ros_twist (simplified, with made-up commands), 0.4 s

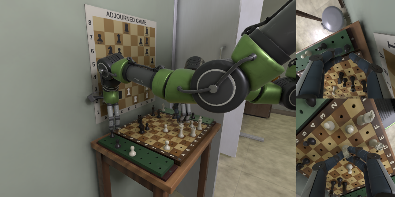R 527 -60 41, 0 0 -100, -84 54 0, 1, tips 0 -9 144, 12 13 146, -12 6 144. L 710 166 52, -8 7 -99, 83 -54 -11, 16, tips 0 17 146, 12 -16 146, -12 -16 146. Base. Camera 263 560 327, 55 -79 -28, -82 -57 0

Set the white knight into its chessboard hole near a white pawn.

right_twist: {linear: {x: -0.001, y: -0.002, z: -0.002}, angular: {x: 0.00, y: 0.00, z: 0.00}}
right_gripper: {position: 0.000}
right_thumb: {thumb_x: 0.000, thumb_y: 0.000, thumb_z: 0.000}
right_index: {index_x: 0.000, index_y: -0.002, index_z: 0.000}
right_middle: {middle_x: 0.000, middle_y: 0.000, middle_z: 0.000}
left_twist: {linear: {x: -0.001, y: -0.002, z: -0.003}, angular: {x: 0.00, y: 0.00, z: 0.00}}
left_gripper: {position: 0.016}
left_thumb: {thumb_x: 0.000, thumb_y: 0.000, thumb_z: 0.000}
left_index: {index_x: 0.000, index_y: 0.000, index_z: 0.000}
left_middle: {middle_x: 0.000, middle_y: 0.000, middle_z: 0.000}
cmd_vel: {linear: {x: 0.000, y: 0.000}, angular: {z: 0.000}}
